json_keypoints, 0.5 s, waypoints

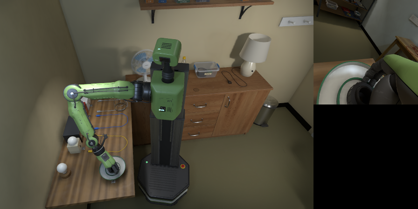R 356 -299 58, 0 2 -100, 57 82 1, 61, tips 14 8 124, 24 84 126, 6 84 125, -10 40 63. Base. Camera 886 45 1120, -72 -9 -68, -13 99 0
{"arm": {"points": [356.7, -300.5, 178.4, 333.1, -331.9, 57.9, 379.2, -265.3, 58.8], "thumb": [14.4, 8.1, 124.1], "index": [23.7, 84.3, 125.5], "middle": [6.5, 84.0, 124.8], "ring": [-9.9, 40.1, 63.1]}, "base": [0.0, 0.0, 0.000]}

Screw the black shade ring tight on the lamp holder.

{"arm": {"points": [336.2, -300.3, 178.9, 363.5, -332.3, 61.3, 345.6, -265.4, 59.3], "thumb": [14.7, 14.2, 124.2], "index": [23.8, 79.4, 125.5], "middle": [6.5, 79.0, 124.8], "ring": [-9.9, 40.1, 66.1]}}
